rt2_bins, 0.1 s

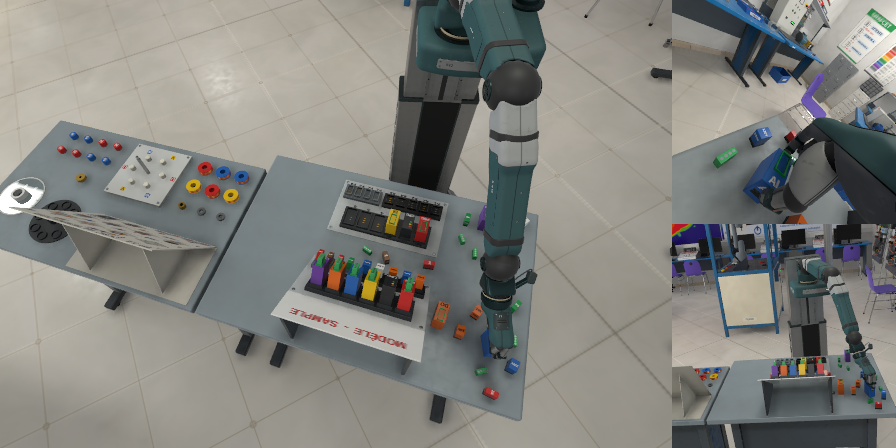R 742 123 56, 0 4 -100, 99 10 0, 33, tips 16 13 124, 15 78 125, 7 43 70. Base. Camera 1026 -186 1044, -51 -10 -86, -11 99 -5

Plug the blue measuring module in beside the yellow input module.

0 128 128 128 118 126 143 208 128 128 128 128 128 128 128 128 127 128 128 128
